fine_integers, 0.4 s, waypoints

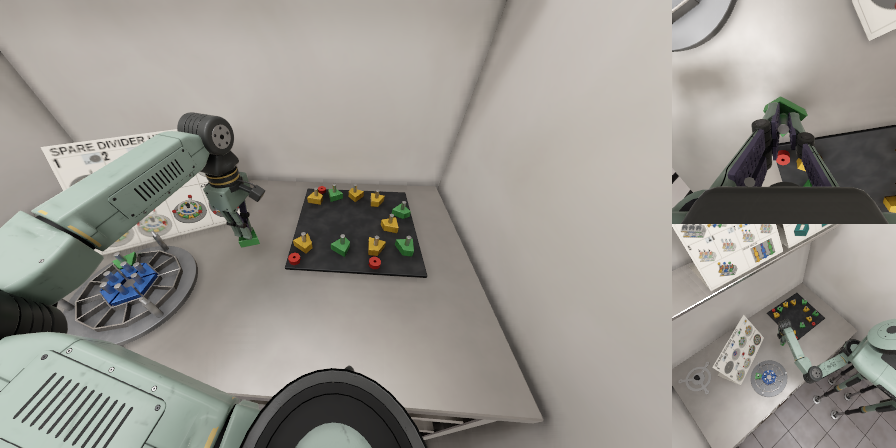R 661 225 101, 0 0 -100, 96 -29 0, 11. Base. Camera 239 -2 508, 73 -2 -68, -2 -100 0
66103,22534,10094,25207,18683,-21,1051,0,0,0

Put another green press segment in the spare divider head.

59033,35835,9977,27418,15337,31,661,1,10,1
